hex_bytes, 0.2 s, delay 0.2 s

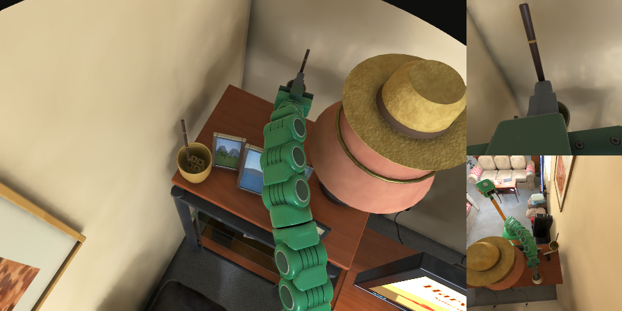R 231 911 639, 29 22 93, 96 0 -30, 0. Camera 1193, 4 92 40, 100 -4 0

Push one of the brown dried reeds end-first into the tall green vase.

800800800800800800BE9
